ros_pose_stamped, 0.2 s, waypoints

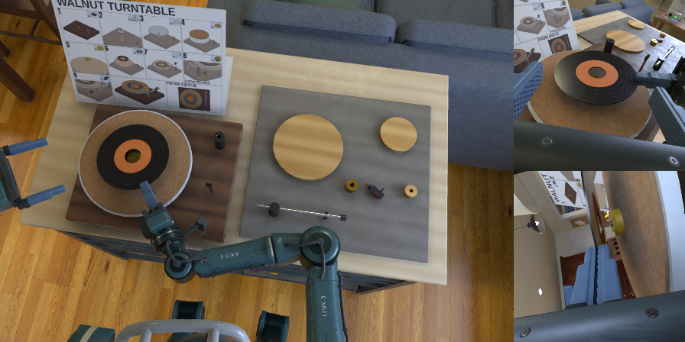R 445 214 140, 81 57 -9, -8 -5 -100, 1. L 440 398 236, 55 -80 -24, -82 -57 0, 108. Base. Camera 195 -79 1137, 31 4 -95, 14 -99 0
right_pose: {position: {x: 0.4448, y: 0.2136, z: 0.1400}, orientation: {x: -0.655, y: 0.343, z: -0.308, w: 0.599}}
right_gripper: {position: 0.0007}
left_pose: {position: {x: 0.4400, y: 0.3984, z: 0.2362}, orientation: {x: 0.698, y: -0.365, z: 0.546, w: 0.286}}
left_gripper: {position: 0.1082}
base: {forward: 0.0000, left: 0.0000, turn_left: 0.000}

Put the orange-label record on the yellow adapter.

right_pose: {position: {x: 0.4447, y: 0.2152, z: 0.1378}, orientation: {x: -0.657, y: 0.341, z: -0.310, w: 0.597}}
right_gripper: {position: 0.0014}
left_pose: {position: {x: 0.4401, y: 0.3984, z: 0.2365}, orientation: {x: 0.698, y: -0.365, z: 0.546, w: 0.286}}
